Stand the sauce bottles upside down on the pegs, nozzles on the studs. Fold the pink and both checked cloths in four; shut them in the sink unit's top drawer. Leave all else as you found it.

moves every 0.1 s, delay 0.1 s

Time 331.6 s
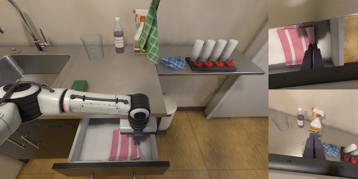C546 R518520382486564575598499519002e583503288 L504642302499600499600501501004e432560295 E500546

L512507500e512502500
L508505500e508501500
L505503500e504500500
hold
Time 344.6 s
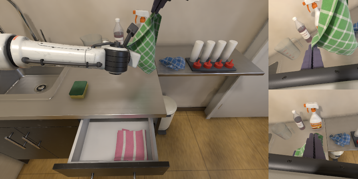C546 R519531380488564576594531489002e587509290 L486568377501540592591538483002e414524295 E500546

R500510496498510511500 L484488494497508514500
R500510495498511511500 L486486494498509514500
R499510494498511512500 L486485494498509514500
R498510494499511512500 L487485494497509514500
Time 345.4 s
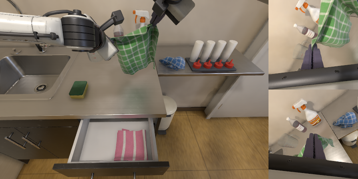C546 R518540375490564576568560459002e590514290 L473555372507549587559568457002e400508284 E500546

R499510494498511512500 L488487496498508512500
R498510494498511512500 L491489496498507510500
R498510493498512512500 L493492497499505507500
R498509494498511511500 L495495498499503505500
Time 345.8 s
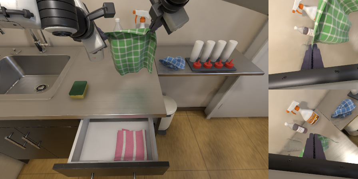C546 R517545372491564576544571445002e590518291 L469549370508552585541576449002e396504279 E500546

R499508495499509510500 L496496499499502503500
R499507496499508509500
R500506496499507507500
R499504497499504504500
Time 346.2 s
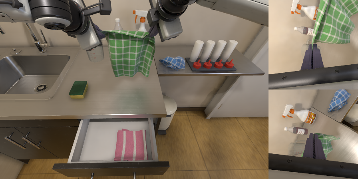C546 R517548370492564576528575440002e590520292 L468548369509553584538576448002e396503278 E500546

R500502499500502503500
hold
R500500500500501500500
hold
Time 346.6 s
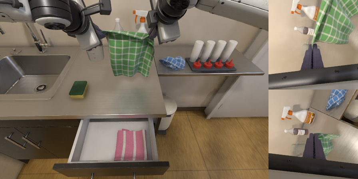C546 R517548370492564576524576439002e590521292 L468548370508553584538576448002e396503278 E500546

R500500500
hold
hold
hold
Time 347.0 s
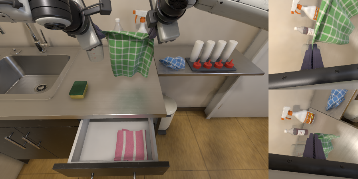C546 R517548369493564576524575439002e590521292 L468548370508553584538576448002e396503278 E500546

R500500501
hold
hold
hold
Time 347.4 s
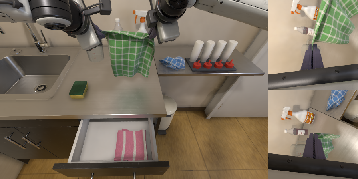C546 R517548370493564576524575439002e590521292 L468548370508553584538576448002e396503278 E500546

hold
hold
hold
hold
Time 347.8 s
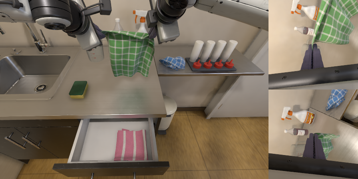C546 R517548370492564576524575439002e590521292 L468548370508553584538576448002e396503278 E500546

hold
hold
hold
R501500502 L500500502
R501501504 L500501504
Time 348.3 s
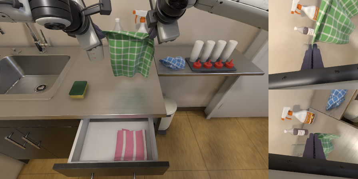C546 R517548370492564576524575439002e590521292 L468548370508553584538576448002e396503278 E500546

R500502508 L500502507
R500502511501500500500 L499502511501499499500
R500503515 L499503515501499498500
R501504518502500501500 L500503518500499498500e506501505
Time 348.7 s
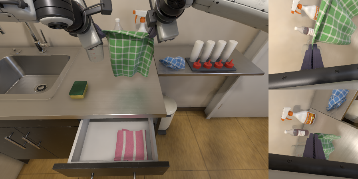C546 R517549374492564577524576439002e589522293 L467549374508553585539576449002e397505280 E500546

R500504520 L500504519500499498500
R501504520502500500500 L499503520501499498500
R500504520 L499504520501499498500
R500503520502500500500 L499504520501499498500
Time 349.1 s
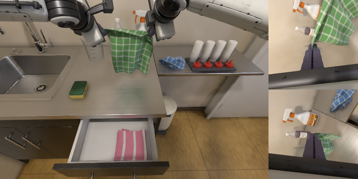C546 R517551382492562578524577441002e586524294 L467551382508552585542575450002e401506283 E500546

R501503519 L499503519501499498500
R501504519502500500500e494501502 L499503519501499498500
R500504520 L499504520500499498500
R500503520502500501500 L499504520500499498500
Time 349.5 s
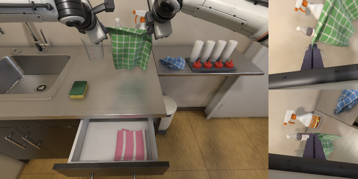C546 R517553392492560579524578443002e582525296 L467553392508551585546574451002e404509287 E500546

R501504520 L499503520501499497500
R501504519502501500500 L499503519501499498500
R500503518 L499503518501498498500
R500503517502500500500 L499502517
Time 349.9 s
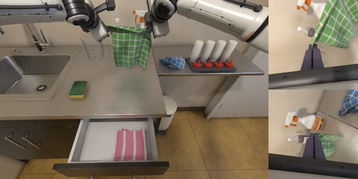C546 R517555401492559580523580444002e577527297 L467555401508551586549573452002e409512290 E500546

R501502514 L499502513501499498500
R501502509 L499502509
R501502504 L499501505
R501502501 L499501501
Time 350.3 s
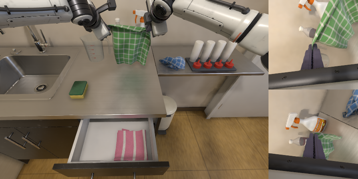C546 R517556405491558581523580445002e575528298 L467555405508550586551572453002e411514291 E500546

R501503497 L500503496
R501505494 L499505493
R501508491 L499508490
R501510488 L499510488
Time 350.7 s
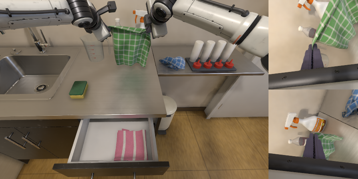C546 R517557403491558581523581446002e577529297 L467557403509550586551572453002e409514291 E500546

R501511487 L499510487
R501511486 L499510486
R501512486 L499511486
R501512486 L499512486
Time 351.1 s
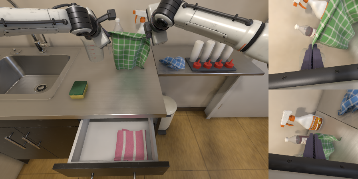C546 R517562397491557581523581446002e582531296 L467562397508550586551572453002e405516289 E500546

R501513485e508502498 L500513486
R501513485 L499513485
R501514484 L499514484
R501516483 L500515483
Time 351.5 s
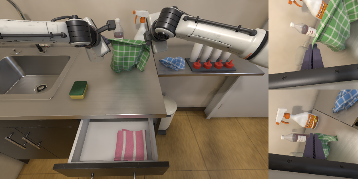C546 R517568391491557581523581446002e586533295 L467568391509549586551572454002e402518288 E500546

R501516483 L500515483
R501515483 L499515483
R501515483 L499515484
R501516483 L499515484
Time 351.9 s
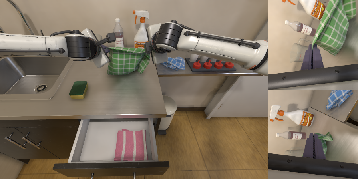C546 R517574383491557581523581446002e590537293 L466574383508550586551572453002e399521287 E500546

R501517483 L500515483
R501516484 L500515483
R501515484 L499515483
R501516483 L499515483
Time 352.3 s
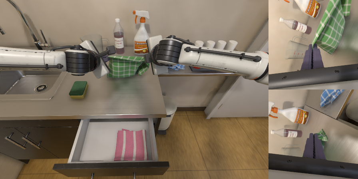C546 R517581376491557581523581446002e592541292 L467581376508550586551572454002e396525286 E500546

R501516483 L499516483
R501516483e503505498 L499515483
R502515483499501500500 L500515483e498504499
R502514483498501500500 L500514484499501501500e498503499
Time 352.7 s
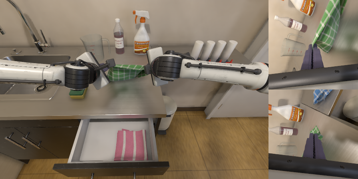C546 R517588368491557581523581446002e594543291 L466588368508550586551572453002e395528285 E500546

R501514483497501500500 L500513484498501502500e498503499
R501513484495501500500 L499512483498502503500
R501512484494502500500 L500512483497502504500
R501511483493502500500 L499511484496502504500
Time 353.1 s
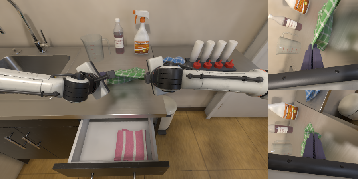C546 R517593361491562578522578441002e595545290 L466593361509552585547573451002e394529285 E500546

R501511483492502500500 L500510484496503504500
R501510484492502500500 L500510483497503505500
R500510484492502500500 L499510483497503505500
R500511483492501500500 L499510483496503504500
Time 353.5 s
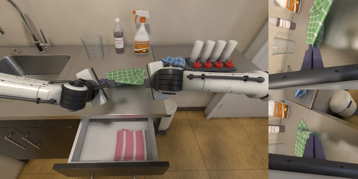C546 R517598353493571570520570431002e595546290 L466599353508557582539573444002e394528285 E500546

R500511483492501501500 L499510484496503504500
R501510483492502501500 L500510484497503505500
R501509484493502500500 L500509484497503505500
R500509484494501500500 L500509484497503504500
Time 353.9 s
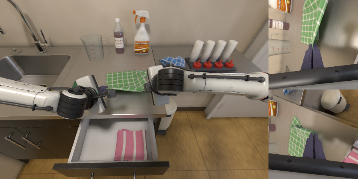C546 R517602346493578563518563424002e595547290 L466602346508561579532573440002e394528285 E500546

R500508485495501500500 L500508486498502502500
R501507487496501500500e500499500 L500508486498501502500
R500506488 L499506488
R500505489 L500505489
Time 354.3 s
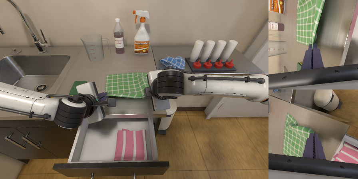C546 R517606340494582558517558420002e595547290 L466606340507564576528572437002e394529285 E500546

R501505491 L500504491
R501504493 L500503493
R501503495 L500502495
R500502497 L500502497
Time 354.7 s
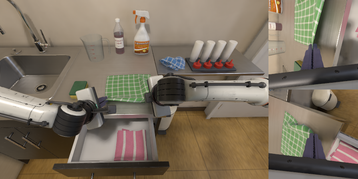C546 R517608336494582557517558420002e596548289 L466607336507564576528572437002e394530285 E500546

hold
L499500499
hold
hold
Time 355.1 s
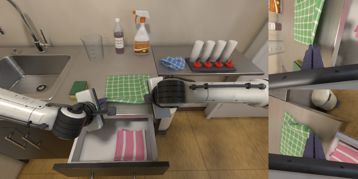C546 R517608336494582557517558420002e596549289 L466608336507564576528572437002e394531285 E500546

hold
R501500500499500500520 L500500501500500500515
hold
hold
hold
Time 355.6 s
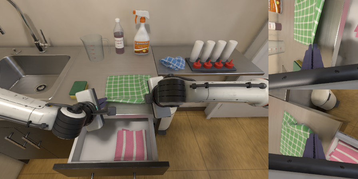C546 R517608336494582557517557420018e596548289 L466608336507564576528572437004e394531285 E500546

hold
hold
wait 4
R499500500
hold
